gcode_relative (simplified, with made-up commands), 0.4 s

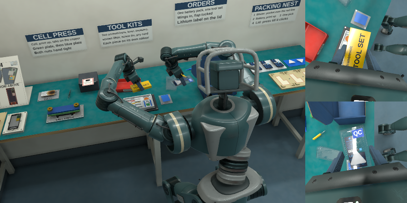R 462 -18 153, -1 -42 -91, -100 0 0, 72. L 510 211 153, 0 -40 -92, -100 0 -1, 54. Base. Camera -715 559 1119, 72 -24 -65, -36 -93 -5

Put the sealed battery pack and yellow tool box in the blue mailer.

T1 G91 G1 X0.0 Y0.0 Z0.0 A0.0 B0.0 C0.0 S68.7
T2 G91 G1 X0.0 Y0.0 Z0.0 A0.0 B0.0 C0.0 S51.0
M100 (base) -28.9 -62.9 -3.7
